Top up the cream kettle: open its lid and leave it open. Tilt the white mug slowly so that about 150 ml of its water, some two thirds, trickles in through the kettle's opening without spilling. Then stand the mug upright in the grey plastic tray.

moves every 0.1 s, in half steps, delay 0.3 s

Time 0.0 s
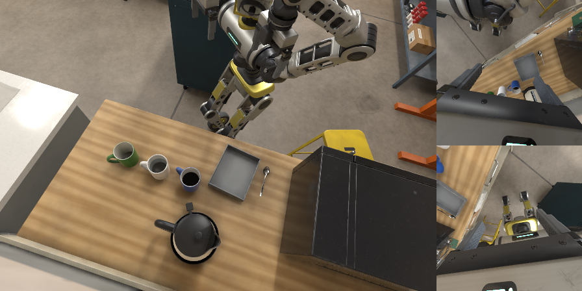C565 R499631423500600500452500588110e489593493 L547622379500600500548500412110e610602384

hold
R500496500 L500496500
R500482500e500482500 L500482500e500482500
R500466500e500464500 L500466500e500464500
R500454500e500456500 L500454500e500456500
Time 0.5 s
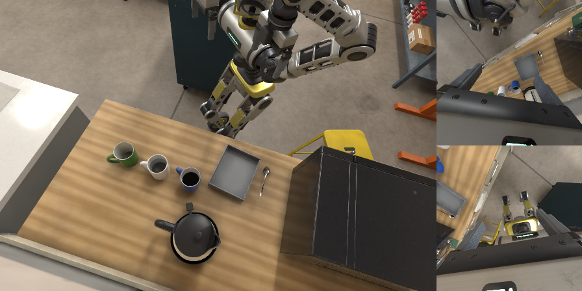C565 R499630423500600500452500588110e489593493 L547622379500600500548500412110e610602384

R500448500e503458497 L500448500e496454502
R500452500e501460498 L500450500e496456502
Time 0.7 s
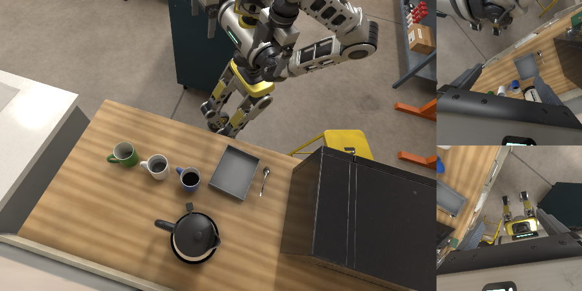C565 R499627423500600500452500588110e489592493 L547619379500600500548500412110e610601384

R500458500e500460500 L500458500e500460500
R500462500e500460500 L500462500e501462498
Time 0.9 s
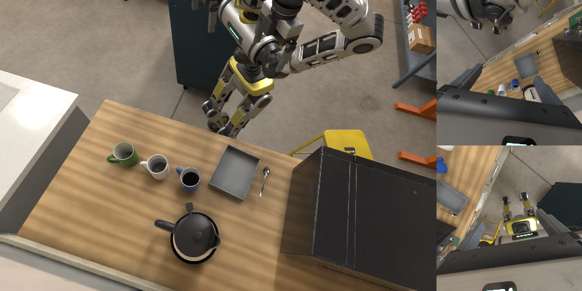C565 R499622423500600500452500588110e489587493 L547614379500600500548500412110e610596384

R500464500e500460500 L500464500e501462498
R500470500e497460503 L500472500e504464498
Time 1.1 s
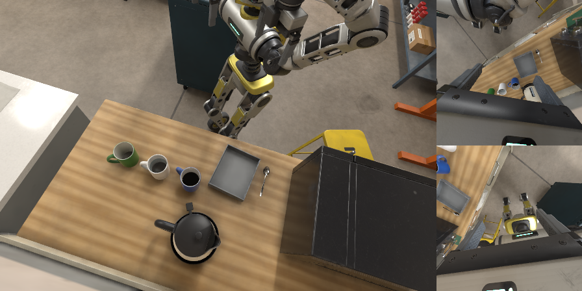C565 R499617423500600500452500588110e489583492 L547608379500600500548500412110e610591384

R500484500e497472503 L500486500e507476498
L500496500
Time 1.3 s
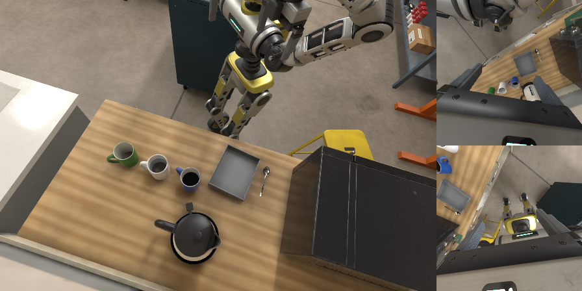C565 R499612423500600500452500588110e489576492 L547603379500600500548500412110e610584384

hold
hold
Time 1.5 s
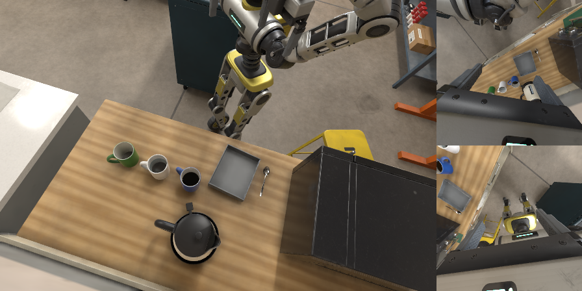C565 R499609423500600500452500588110e489572493 L547601379500600500548500412110e610581384

hold
L497508487499498502500e498508480
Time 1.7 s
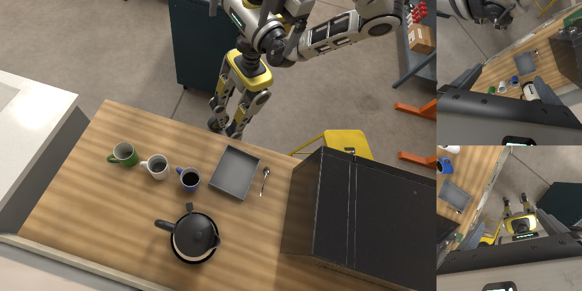C565 R499610423500600500452500588110e489572493 L547601379500600500548500412110e610581384

L491518470495494503491e497518459
L483530445490484510500e500530446
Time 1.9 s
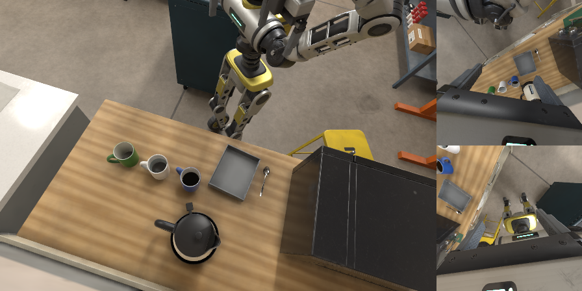C565 R499610423500600500452500588110e489572493 L547601379500600500548500412110e610581384

L476538428483470517487e512534458
L476538428478458523500
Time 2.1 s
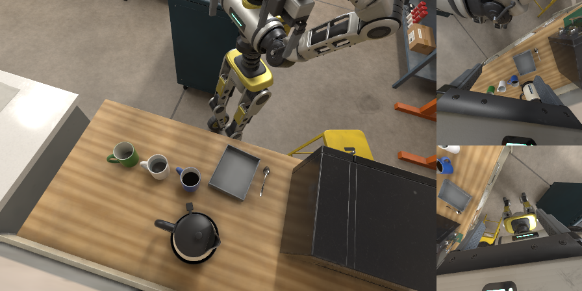C565 R499610424500600500452500588110e489572493 L547603377499600499549500413110e610582382

L480532437477452528493
L483526445480450530500
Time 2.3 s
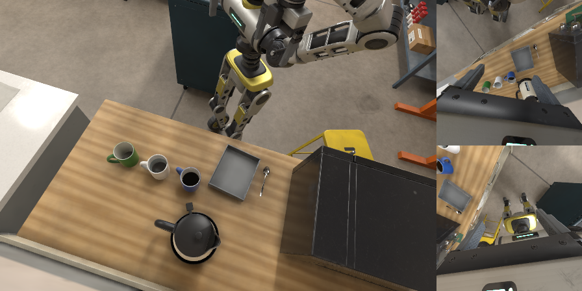C565 R499610423500600500452500588110e489572493 L545606370495600494556498417093e610585376

L484524448482450532494
L484522450485452534500e525528498
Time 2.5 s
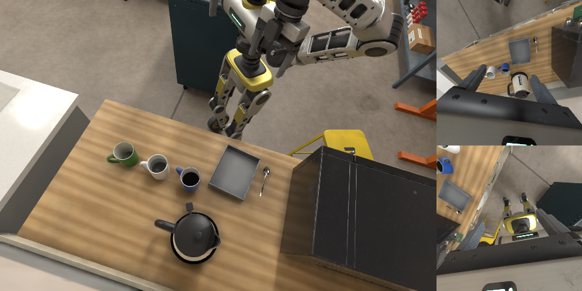C565 R499610423500600500452500588110e489572493 L542611361486597482573498432086e614590374

L484520453488452537494e523536485
L484520453491452539500
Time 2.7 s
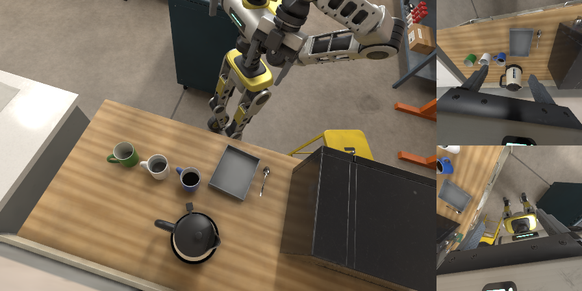C565 R499610423500600500452500588110e489572493 L540614355479593472585503447080e617592374

L484522453493454541494
L486522455494456542500
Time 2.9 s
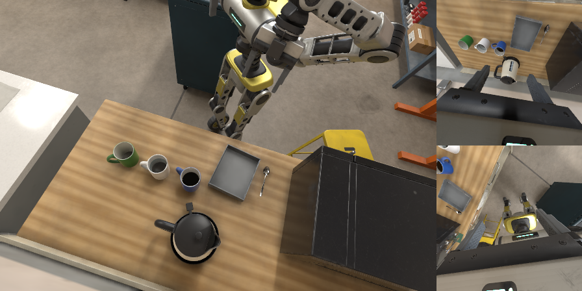C565 R499610423500600500452500588110e489573493 L538617349472589463592513463074e620596373

L486520455496458543493
L486520455500458544500
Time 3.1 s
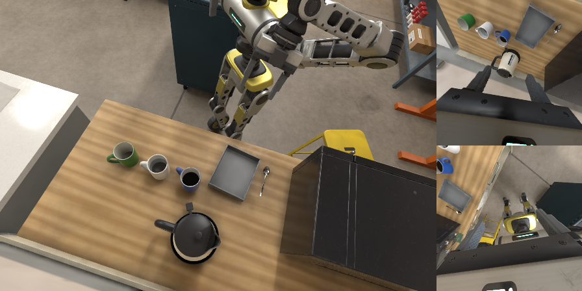C565 R499610423500600500452500588110e489573493 L536619344466583455594527479068e622599372

L487522453503460547495
L485522452505462548500
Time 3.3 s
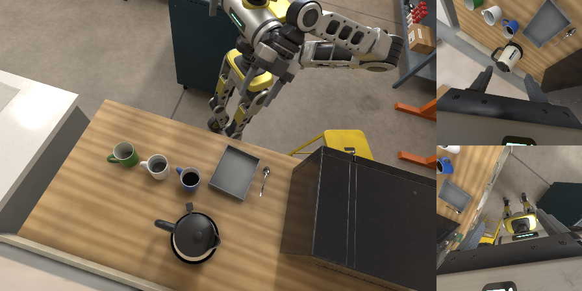C565 R499610423500600500452500588110e489573493 L535621339461576448591542493061e624602372

L484522453507462548500
L486522455510464547500
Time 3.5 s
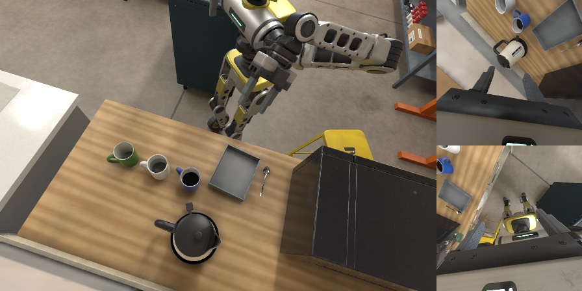C565 R499610423500600500452500588110e489573493 L533623335458571443584553504056e625603373

L487522453513464547500
L487524453516466550500
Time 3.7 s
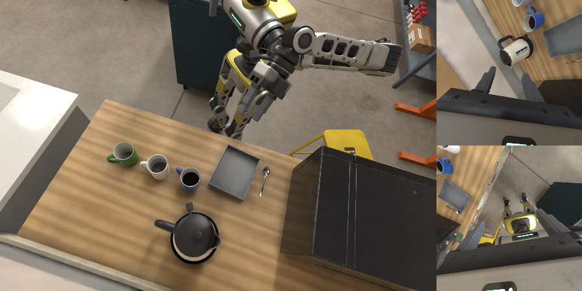C565 R499610423500600500452500588110e489573493 L531626328454563437568571520056e627606372

L485526452519468549497
L487526450520468548500
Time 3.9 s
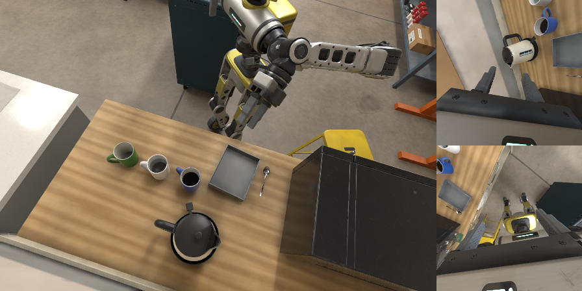C565 R499610423500600500452500588110e489573493 L530628325452558435555578529056e627607371

L488526451523468547500
L487526453525470549500
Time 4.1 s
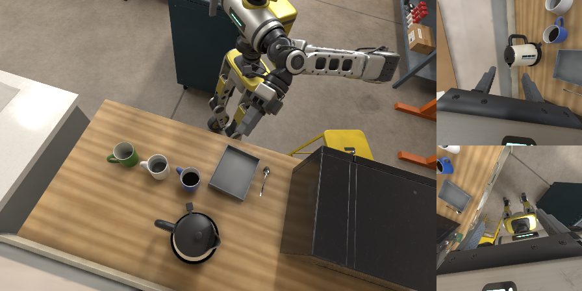C565 R499610423500600500452500588110e489573493 L528631319450553432536584540056e627609369

L487526453526470547500
L488528451527470546500
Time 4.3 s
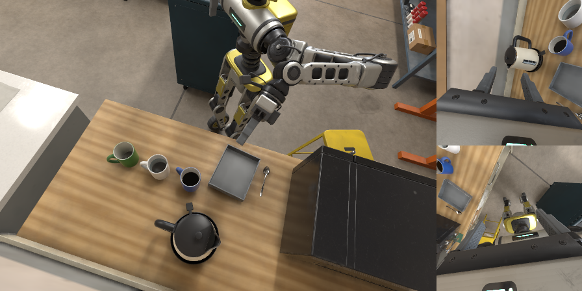C565 R499610423500600500452500588110e489573493 L527635312448549430509585553053e626614365

L488528451530472545500
L487528453530472545500
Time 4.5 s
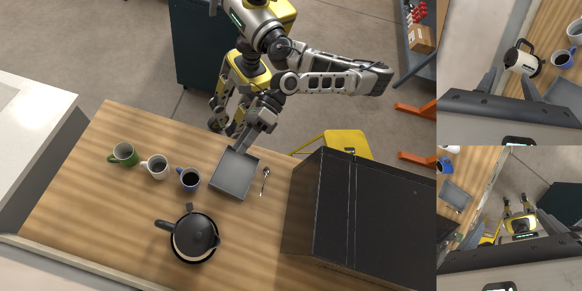C565 R499610423500600500452500588110e489573493 L525638307447547429488579560053e624618361

L487530453531472544500
L485530452531472544500
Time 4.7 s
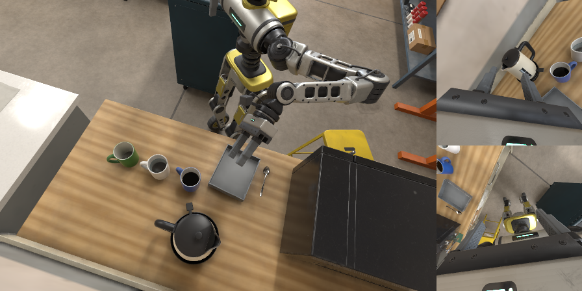C565 R499610423500600500452500588110e489573493 L524641302447545428468568566053e623621358

L487530450530472545500
L485534443533472545500
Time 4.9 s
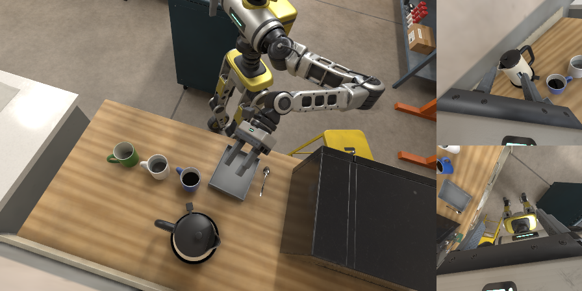C565 R499610423500600500452500588110e489573493 L523643298447545428454557569053e622623357

L480538437533474542500
L473544429526478534500
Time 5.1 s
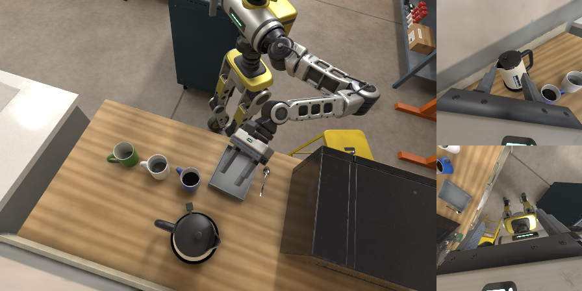C565 R499610423500600500452500588110e489573493 L521648291447544428435534568053e618627352

L470546429518484522500
L475536446510492510500
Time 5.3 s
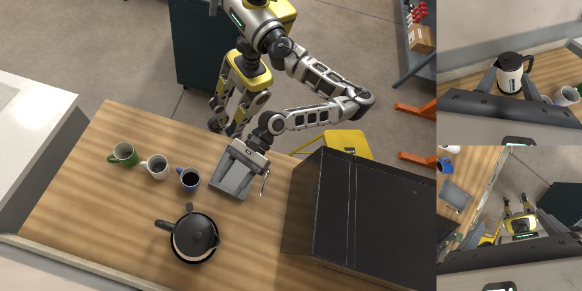C565 R499609423500600500452500588110e489573493 L518652284447545428425514564053e615631349

L481522466
L490508484
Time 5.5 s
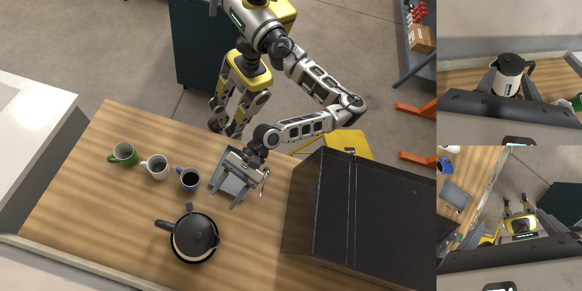C565 R499610423500600500452500588110e489573493 L515657276447545428420502560053e610634345

hold
hold
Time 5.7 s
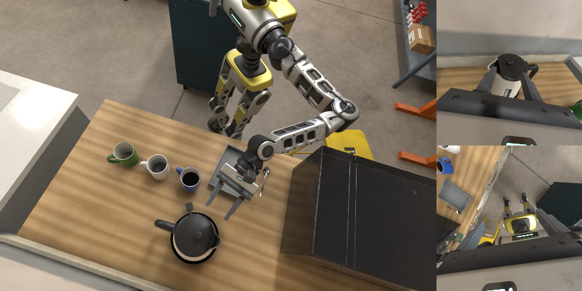C565 R499610423500600500452500588110e489573493 L513660272448546428419500559053e606637343

hold
L492506491
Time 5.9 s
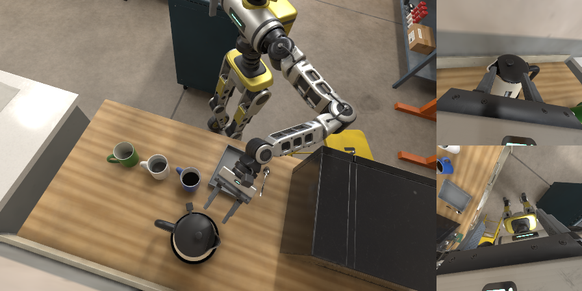C565 R499610423500600500452500588110e489573493 L512660271448546428419500559053e606637343

L484512479
L474520468
L468524461
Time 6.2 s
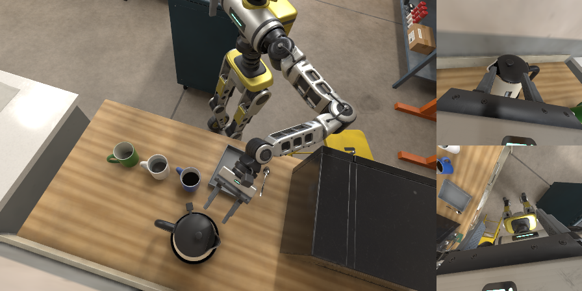C565 R499610423500600500452500588110e489573493 L512660271448545428419501559053e605638342

L466526459
L471524463
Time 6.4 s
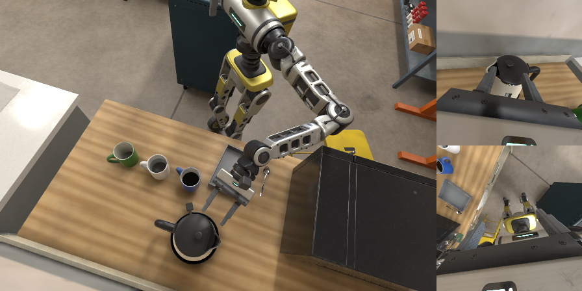C565 R499610423500600500452500588110e489573493 L511661269448546428419501559053e604639342

L479518469
L483512476
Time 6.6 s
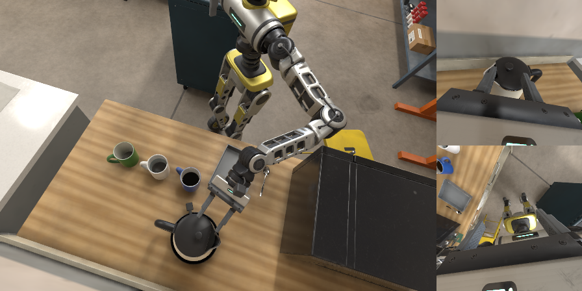C565 R499610423500600500452500588110e489573493 L507664264448546428419501559053e599642340

L487510481
L490508487
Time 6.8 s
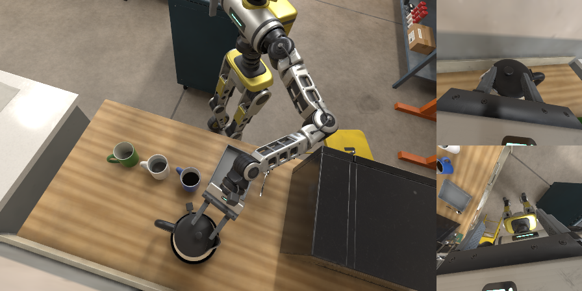C565 R499610423500600500452500588110e489573493 L503667259448546428419501559053e592646338

L495504493
hold
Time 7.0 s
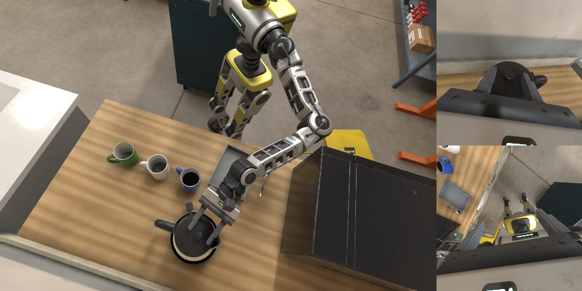C565 R499610423500600500452500588110e489573493 L501668257447546428419501559053e589647337

hold
L502500501502500501467
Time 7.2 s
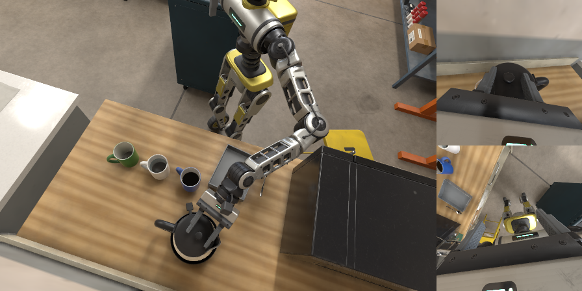C565 R499610423500600500452500588110e489573493 L501669256448546428419501559053e588648337

hold
hold
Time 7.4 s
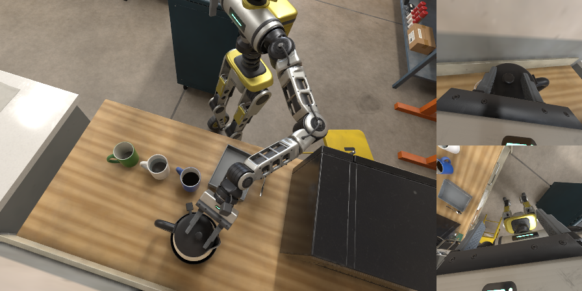C565 R499610423500600500452500588110e489573493 L500669256448545428419501559053e588648337

hold
hold
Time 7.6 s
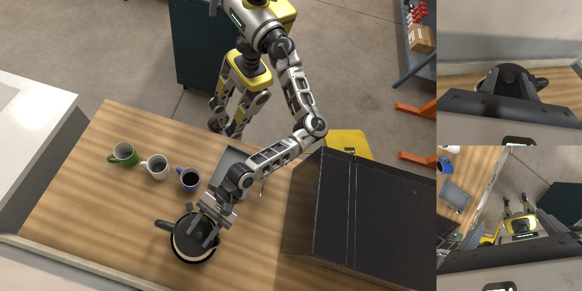C565 R499610423500600500452500588110e489573493 L501669256447546428419500559023e589647337

hold
L497498500498500496500
L497494500496500489500
L496488502494500482500
